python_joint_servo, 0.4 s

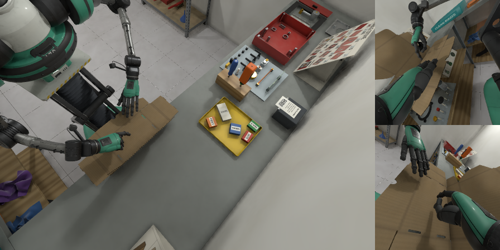R joints -1 21 -10 116 50 -77 -45, 382 -110 854, 4 8 -100, 42 90 9, 0, tips 33 78 95, 29 110 121, 5 41 64, -9 38 59, -22 38 54. L joints -19 57 -25 127 62 -32 -36, 272 108 817, 9 -21 -97, -44 87 -23, 29, tips 55 -104 74, 27 -143 97, 4 -153 102, -18 -145 97, -40 -123 85. Torso joints 324. Base. Camera 744 -159 1673, -15 35 -92, 85 52 6
right.servo_j([-0.015, 0.358, -0.180, 2.025, 0.874, -1.346, -0.786])
right.gripper.move(0.000)
right.move_thumb(0.033, 0.078, 0.095)
right.move_index(0.029, 0.110, 0.121)
right.move_middle(0.005, 0.041, 0.064)
right.move_ring(-0.009, 0.038, 0.059)
right.move_little(-0.022, 0.038, 0.054)
left.servo_j([-0.327, 0.987, -0.434, 2.224, 1.089, -0.557, -0.627])
left.gripper.move(0.029)
left.move_thumb(0.055, -0.104, 0.074)
left.move_index(0.027, -0.143, 0.097)
left.move_middle(0.004, -0.153, 0.102)
left.move_ring(-0.018, -0.145, 0.097)
left.move_little(-0.040, -0.123, 0.085)
torso.move(0.324)
base.move(0.000, 0.000, 0.000)

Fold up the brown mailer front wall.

right.servo_j([-0.004, 0.353, -0.188, 2.004, 0.878, -1.341, -0.800])
right.move_thumb(0.033, 0.077, 0.095)
left.servo_j([-0.324, 0.986, -0.436, 2.221, 1.093, -0.559, -0.629])
left.move_ring(-0.018, -0.145, 0.098)
